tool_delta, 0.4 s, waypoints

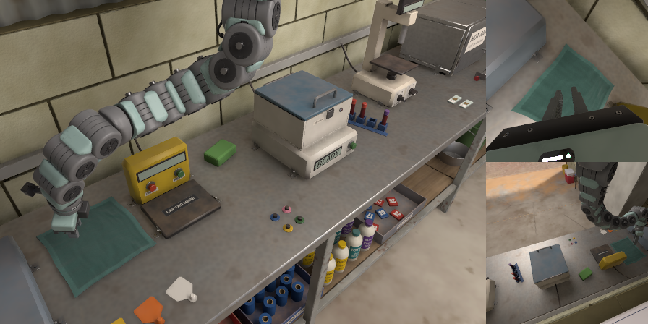R -446 756 639, -24 93 28, -5 -30 95, 22. Base. Camera 855, 0 64 77, 100 0 0

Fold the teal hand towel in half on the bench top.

R527570564526492453500 B500500500
